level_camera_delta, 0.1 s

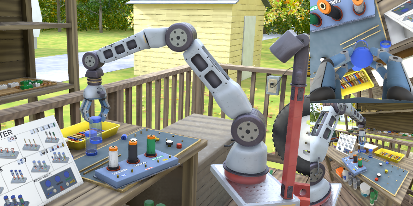R -248 453 1534, 0 100 0, -83 0 -55, 36, tips 19 -25 146, 18 27 146, -18 27 146, -18 -25 146. Base. Camera 670, 0 24 97, 100 -1 0

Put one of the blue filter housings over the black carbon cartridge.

R519478495499462500485t499523491i500467487m500468487r500531487 B500500500
